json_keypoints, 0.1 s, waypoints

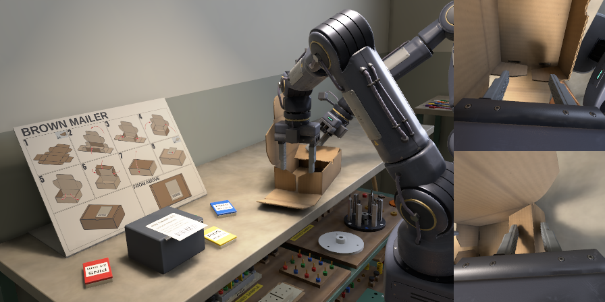R 488 -141 921, 52 38 -76, 16 -92 -35, 38. L 431 55 927, 0 0 -100, -99 -17 0, 68. Base. Camera -99 1005 1297, 61 -74 -28, -78 -62 -5
{"right": {"points": [425.6, -187.3, 1012.6, 483.6, -114.5, 931.5, 492.9, -168.4, 910.8]}, "left": {"points": [431.3, 55.0, 1047.5, 388.1, 47.9, 927.4, 474.7, 62.6, 927.5]}, "base": [0.0, 0.0, 0.000]}

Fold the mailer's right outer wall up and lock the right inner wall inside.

{"right": {"points": [424.0, -163.8, 987.9, 484.4, -111.2, 894.0, 494.1, -167.7, 886.4]}, "left": {"points": [429.3, 54.9, 1037.1, 386.2, 47.3, 916.9, 473.4, 62.6, 917.3]}, "base": [0.0, 0.1, 0.000]}
